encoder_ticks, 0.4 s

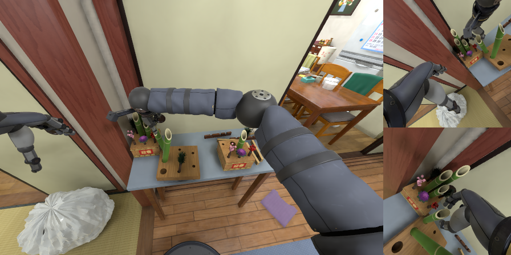R joints 97 -5 -94 74 63 -76 58, 580 157 211, 4 -17 -98, 92 38 -3, 38, tips 15 20 124, 24 73 125, 6 73 125, -10 40 66, -21 39 59. L joints 100 93 -63 136 90 -89 42, 377 360 331, 0 0 -100, -100 0 0, 96, tips 15 12 123, 21 -106 124, 4 -106 125, -13 -107 122, -28 -104 102. Torso joints 638. Camera 143 11 601, 74 -4 -67, -5 -100 1
3155,1991,980,2892,2764,1186,2712,38,15,20,124,24,73,125,6,73,125,-10,40,66,-21,39,59,3189,3110,1326,3591,3075,1036,2529,96,15,12,123,21,-106,124,4,-106,125,-13,-107,122,-28,-104,102,638

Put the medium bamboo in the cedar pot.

3093,2005,984,2909,2699,1189,2722,25,15,27,124,24,65,125,6,65,125,-10,40,66,-21,39,59,3180,3111,1335,3593,3076,1037,2530,96,15,12,123,21,-106,124,4,-106,125,-13,-107,122,-28,-104,102,639
